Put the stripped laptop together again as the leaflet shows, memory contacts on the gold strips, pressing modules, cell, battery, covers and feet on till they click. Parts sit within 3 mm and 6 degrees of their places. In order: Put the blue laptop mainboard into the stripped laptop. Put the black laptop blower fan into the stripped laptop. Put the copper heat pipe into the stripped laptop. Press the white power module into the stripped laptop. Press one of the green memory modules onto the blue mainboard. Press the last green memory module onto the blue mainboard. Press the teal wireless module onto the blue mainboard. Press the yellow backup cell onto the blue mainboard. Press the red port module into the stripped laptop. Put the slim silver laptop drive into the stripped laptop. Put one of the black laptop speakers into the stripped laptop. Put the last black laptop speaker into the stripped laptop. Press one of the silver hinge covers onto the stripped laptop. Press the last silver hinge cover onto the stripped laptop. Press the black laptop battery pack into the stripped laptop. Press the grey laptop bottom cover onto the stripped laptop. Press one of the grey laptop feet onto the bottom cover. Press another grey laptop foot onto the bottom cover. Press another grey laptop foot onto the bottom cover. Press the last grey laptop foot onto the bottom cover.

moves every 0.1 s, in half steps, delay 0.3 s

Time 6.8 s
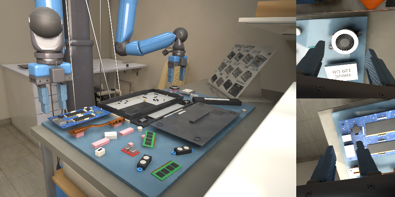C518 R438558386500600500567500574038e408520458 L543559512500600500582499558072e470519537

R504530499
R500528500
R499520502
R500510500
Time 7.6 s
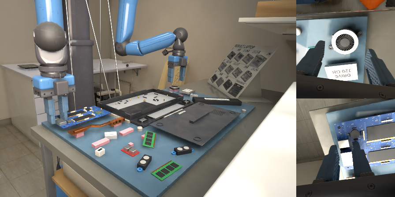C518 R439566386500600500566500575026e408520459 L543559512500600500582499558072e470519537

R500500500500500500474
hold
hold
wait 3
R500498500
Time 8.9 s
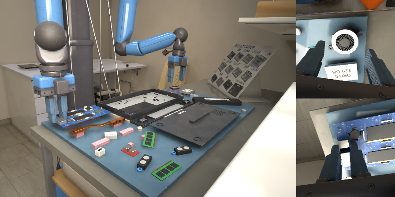C518 R440565387500600500566500575019e408520459 L543559512500600500582499558072e470519537

R601494560
R608498562
R610500563
R603500559
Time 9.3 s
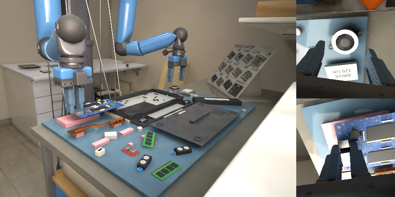C518 R452560395499600499566501575019e407520458 L543559512500600500582499558072e470519537

R587498552
R564498538
R535498521
R516498509
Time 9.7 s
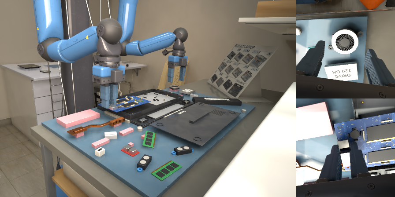C518 R475560408499600499566501575019e411520452 L543559512500600501582499558072e470519537

hold
hold
hold
R502502501 L498502501500496500492
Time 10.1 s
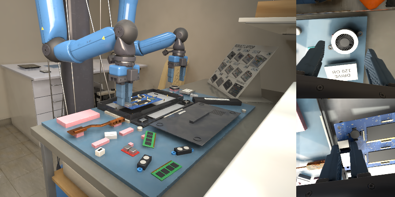C518 R485560414500600499566501575019e415520450 L544559512500600500582499558072e470519537

R502506499 L495508503500492500500
R502510499 L493518502500492500500
R502512501 L495526503498492499500
R499514502 L497530503
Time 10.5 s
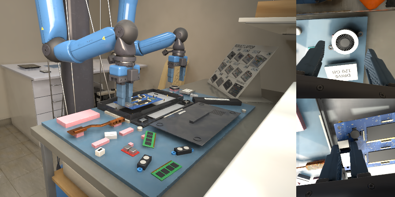C518 R485560414500600500566500575019e416520450 L543559512500600500581499559072e470519537

R500514500 L498530501
R500512500 L498520499
R500510500 L500510500
R500510500
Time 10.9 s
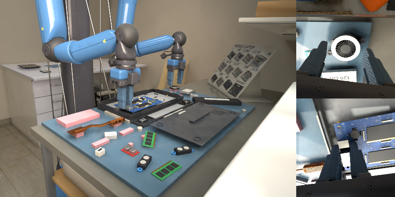C518 R485563414500600500566500575019e415520450 L542564513500600500578500563064e467519537

R500508500 L500500500
R500504500
R500502500
hold
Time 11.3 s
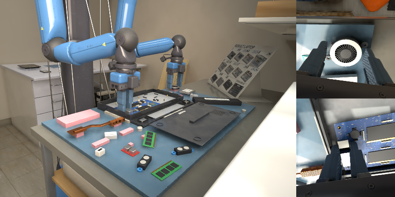C518 R485566414500600500566500576019e415520450 L542567513500600500578500563064e467519538

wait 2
R500502500500502500510 L500500500500500500460
R500502500500502500505 L500500500500500500460
L500500500500500500460
hold
L500500500502500501460
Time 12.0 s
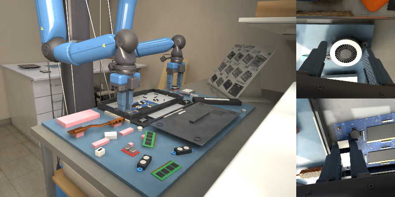C518 R485567414500600500566500575019e415520450 L542567513501600500578500563064e467519538

L500500500502500501490
L500500500499500502490
L500500500500500500490
R500494500 L501498498500500500500
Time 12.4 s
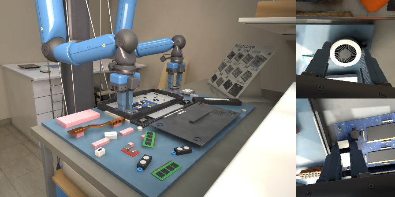C518 R485567414500600500566500575024e415520450 L542567513500600500578499563052e467519538

R500484500 L501492498
R497470495500506500500 L497482491
R490460484500518500500 L491470474
R475464465500538500522 L482468449
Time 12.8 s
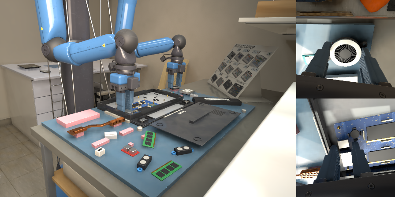C518 R485566414500600500566500575024e415520450 L542567512500600500578500563052e467519538

R457480441502564501500 L472476420
R444494424502586501500 L464486399
R438498414500598500500 L461494388
R435500411499600502500 L460498385
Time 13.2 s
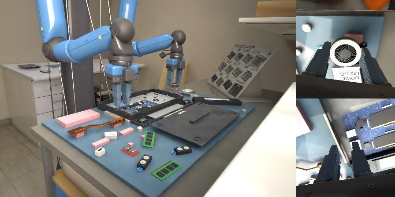C518 R482559408500600500581500559024e415520449 L539561504500600501578500563052e469519539

R435502411499600502500 L460498383
R438502416499596502500 L464500393
R446500425498586501500 L469500411
R459500443498566501500 L478500437
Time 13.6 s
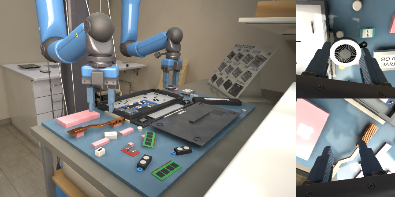C518 R468559390500600501599500490046e416520447 L531560480500600501578499563052e477520538

R474498467499538502500 L486498464
R488498486499516502500 L495498484
hold
hold
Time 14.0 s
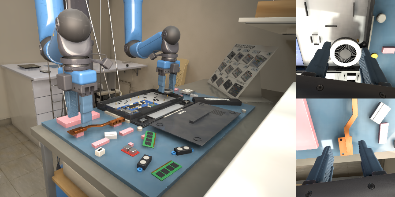C518 R458559375501600501578500438046e417519442 L526560463500600501578500563052e485520529

hold
hold
hold
R500504500500502500492 L499502502
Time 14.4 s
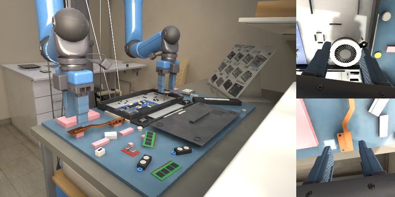C518 R457558374500600500576500435046e417519441 L525560462500600500578500563052e485520528

R499508502 L499506502
R499516502 L501512502
R500526500 L501518502
R498532499 L500518500
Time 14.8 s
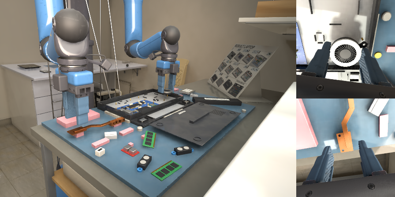C518 R457559374500600500575500434046e417519441 L525560462500600500578500563052e485520528

R498530499 L498516499
R499520502 L500514500
R499510502 L500512500
R500504500 L500510500
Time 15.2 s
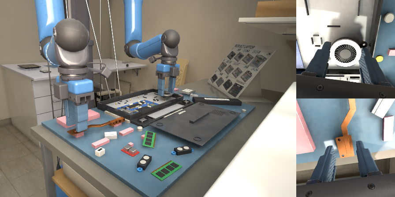C518 R457565374500600500575500434038e417519442 L525564462500600500578500563052e485520529

L499508502
L499504502
L500502500
L500502500
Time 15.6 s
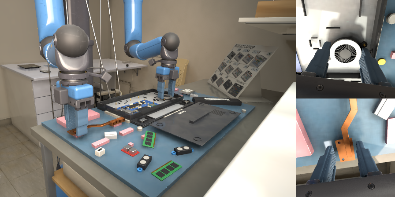C518 R457567374500600500575500434038e417520442 L525567462500600500578500563052e485520529

hold
hold
R500500500500500500462 L500502500500500500510
L500502500500500500508
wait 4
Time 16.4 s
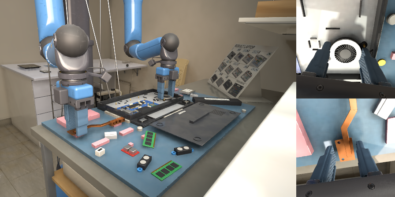C518 R457567374500600500575500434038e417520442 L525567462500600500578500563052e484520530

R500496500 L500494500
R500492500 L500484500
R505484506 L500470506
R512474516 L504458516500496500500
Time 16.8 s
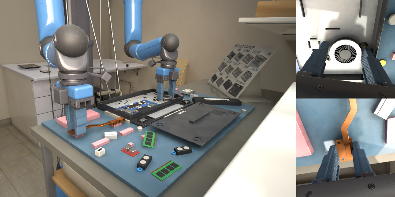C518 R457567374500600500575500434027e417520442 L525567462500600500578500563060e484520530

R529472534 L512462537500492500478
R551478558 L520480565500486500500
R568486577 L525494589500480500500
R578494589 L529498605502476501500
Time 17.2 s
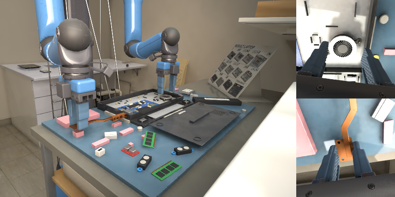C518 R459563376500600500575500434027e417520442 L526560464500600500576500565060e484520530

R582498594 L529500603502476501500
R584500595 L524500585500480500500
R585500593 L517500560501486498500
R585500593 L510500535502492499500
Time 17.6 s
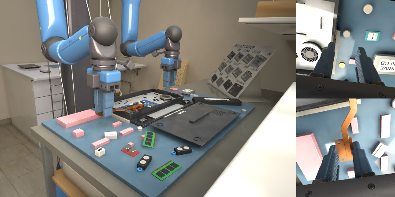C518 R474561394499600499575500434027e417520446 L531558484500600500566501575038e478520538

R585500593 L506500514502496499500
R586500593
R580500587
R567498575
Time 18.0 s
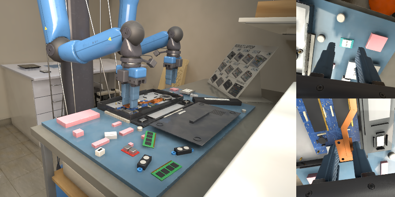C518 R492561414499600499575500434027e420520447 L534558495500600500558500581038e471519540

R548498554
R528498532
R513500512
R505500504
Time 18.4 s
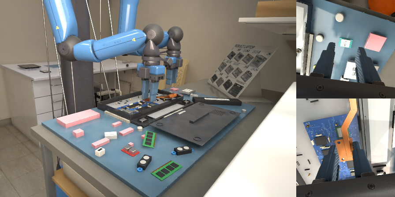C518 R507561432499600500575500434027e430518448 L535559496500600500558500581038e471519540

hold
L499500502
hold
hold
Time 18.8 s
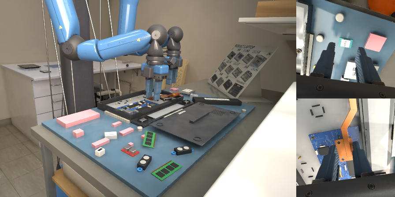C518 R510561435500600500575500434027e433518448 L535559496500600500558500581038e471519540

hold
R500502500
R500504500
R499508502
R498512501500502500500
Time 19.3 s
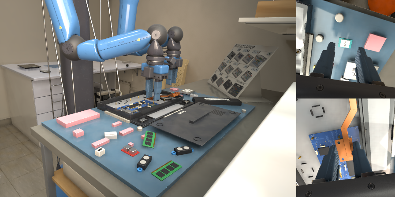C518 R510561435500600500575500434027e433518448 L535559496500600500558500581038e471519540

R498514501
R500514500
R500512500
R500510500
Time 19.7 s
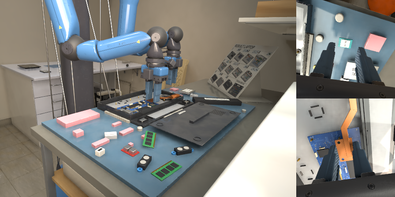C518 R510563435500600500575500434027e432518448 L535559496500600500558500581038e471519540

R500510500
R500508500
R500506500
hold
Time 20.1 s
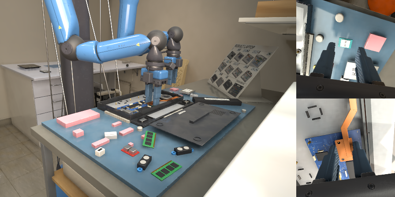C518 R510566435500600500575500434027e432518448 L535559496500600500558500581038e471519540

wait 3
R500502500500500500510
R500502500500500500507
hold
R500500500
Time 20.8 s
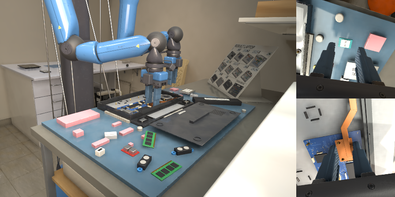C518 R510567435500600500575500434027e432518449 L535559496500600500558500581038e471519540

R500496500
R498488499
R493478488500498500500
R487468469
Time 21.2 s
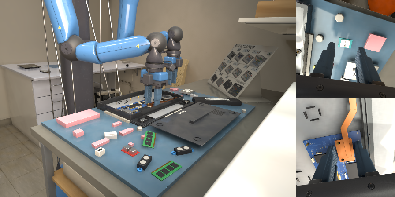C518 R510567435500600500575500434034e431518449 L535559496500600500558500581038e471519540

R476470442500496500500
R464484414500494500497
R453496394500494500500
R448500384498492499500
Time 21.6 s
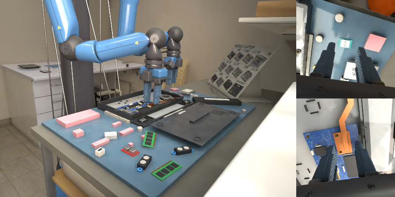C518 R508563432500600500575500434034e431518448 L535559496500600500558500581038e471519540

R449500380498492501500
R449500380498492501500
R449500380498492501500
R449500378498492499500
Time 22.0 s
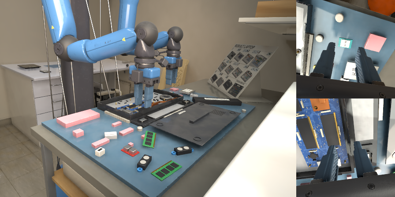C518 R499561410501600501579500438031e428518444 L535559496500600500558500581038e471519540

R448500377500492500500
R447500379499492502500
R453498387498492501500
R459498402498494501500
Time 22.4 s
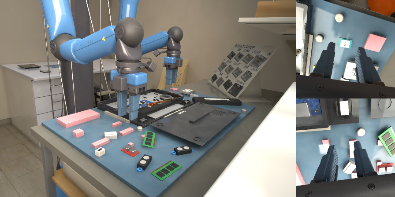C518 R489561384501600500582500443031e429517436 L535559496500600500558500581038e471519540

R470500428498496501500
R483500459
R493498481498498499500
hold
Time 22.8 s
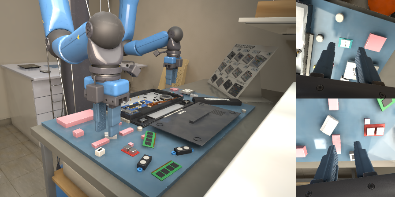C518 R478561360500600501585500448031e432513423 L535559496500600500558500581038e471519540

R500498500500500500500
hold
hold
R502500499500500500493
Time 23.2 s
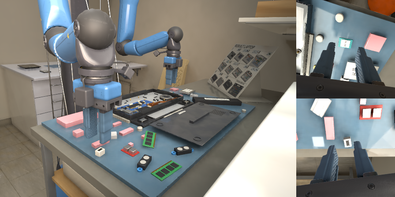C518 R476561354500600500586500449031e432512420 L535559496500600500558500581038e471519540

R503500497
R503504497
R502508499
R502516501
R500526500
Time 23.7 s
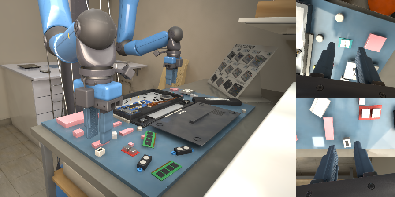C518 R476561353500600500586500449031e432511420 L535559496500600500558500581038e471519540

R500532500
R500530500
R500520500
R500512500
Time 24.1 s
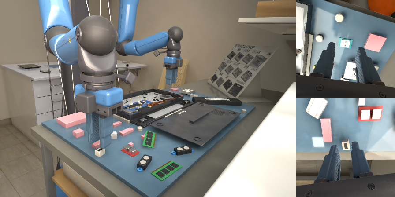C518 R477564353500600500586500449024e432511419 L535559496500600500558500581038e471519540

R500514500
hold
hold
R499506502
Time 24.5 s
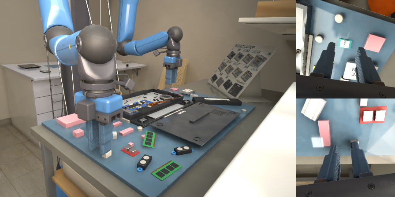C518 R477567353501600500586499449024e432511419 L534559496500600500558500581038e471519540

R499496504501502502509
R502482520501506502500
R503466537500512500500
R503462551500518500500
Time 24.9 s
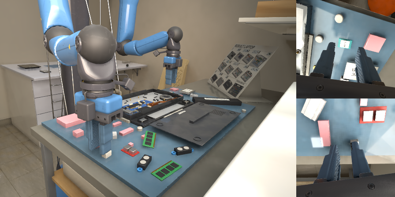C518 R477567353501600500586499449024e432512420 L534559496500600500558500581038e471519540

R505468558500520500500
R504478543500516500500
R501486523502510501500
R501494509
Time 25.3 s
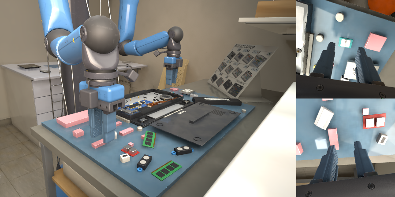C518 R477562360500600500581500442032e431514425 L535559496500600500558500581038e471519540

L501500498
hold
hold
hold
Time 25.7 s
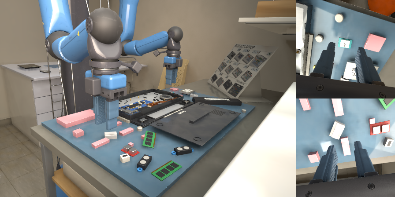C518 R478558367500600500576500435032e429515428 L535559496500600500558500581038e471519540

R501502502499500502492
R501506502496500505500
R501514502495500511500
R501522504495500517500
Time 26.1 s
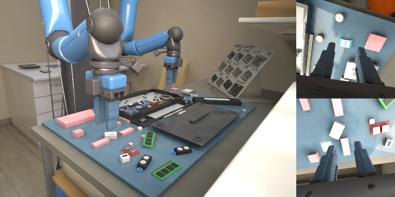C518 R478558367500600500576500435032e429515428 L535559496500600500558500581038e471519540

R501524502494500519500
R502522501495498515500
R500516500497498510500
R500508500
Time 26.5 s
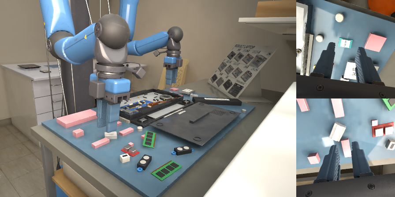C518 R478561367492600497576504435024e431515429 L535559496500600500558500581038e471519540

hold
hold
hold
R500500500500500500476
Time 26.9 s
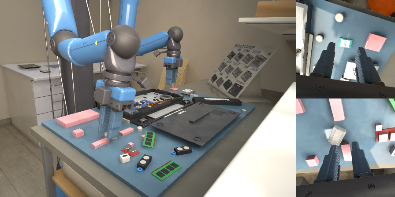C518 R479565367484599495576509435024e433514428 L535559496500600500558500581038e471519540

hold
hold
hold
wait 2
R499498502501500498500
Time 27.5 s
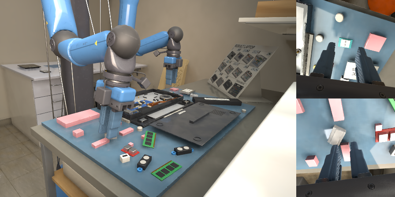C518 R479565367484599495576509435013e433514428 L535559496500600500558500581038e471519540

R501494502502502494500
R502488501504502489500
R503480503506500481500
R510480516506492479500
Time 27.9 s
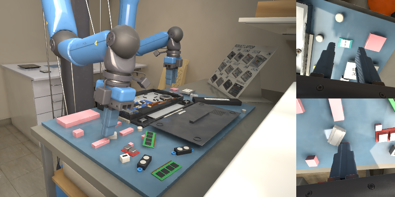C518 R479565368485599495576508436000e433514429 L535559496500600500558500581038e471519540

R519486535505482485500
R529492563502468492500
R540498594502452499500
R548500615502442501500
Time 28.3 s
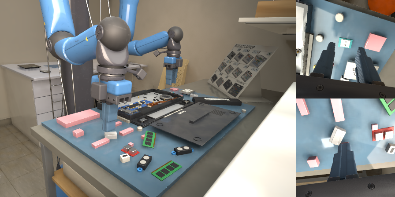C518 R480562369497600499578502437000e430515430 L535559496500600500558500581038e471519540

R551500622500436500500
R552500625500434500500
R552500625500434500500
R552500625502434501500
